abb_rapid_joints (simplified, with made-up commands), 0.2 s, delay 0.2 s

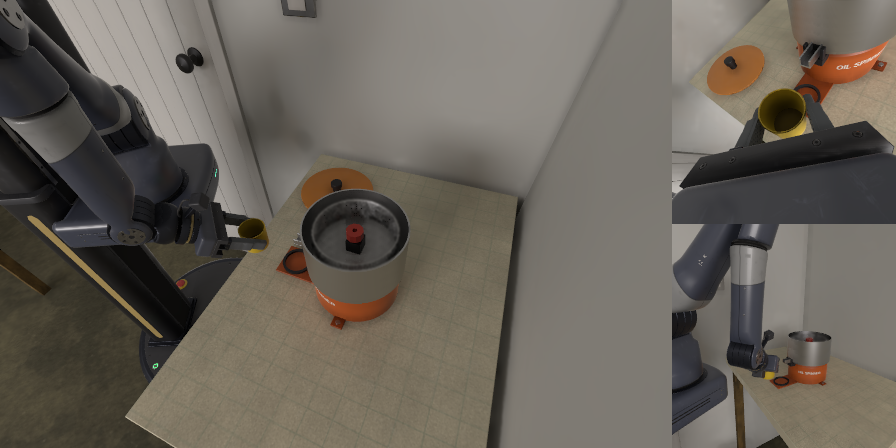R joints 69 51 134 95 57 -6, 310 -135 96, 79 27 -55, 33 -94 1, 55. Torso joints 524. Camera 493 -596 621, -2 67 -74, 100 -4 -6
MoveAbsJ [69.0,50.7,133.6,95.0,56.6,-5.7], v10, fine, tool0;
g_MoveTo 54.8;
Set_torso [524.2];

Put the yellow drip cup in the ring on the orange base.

MoveAbsJ [68.9,59.2,131.3,99.4,57.2,-13.5], v200, fine, tool0;
g_MoveTo 49.7;
